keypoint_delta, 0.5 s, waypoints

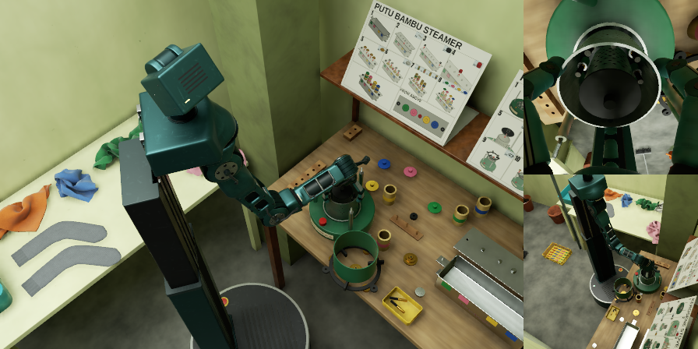R 128 1492 1047, 0 100 0, -6 0 -100, 110, tips 0 -65 153, 53 31 153, -55 32 153. Base. Camera 1648, -8 79 61, 99 11 0

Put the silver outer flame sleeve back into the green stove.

R500489500501500519499500481t500488500i510506500m489505500 B500500500
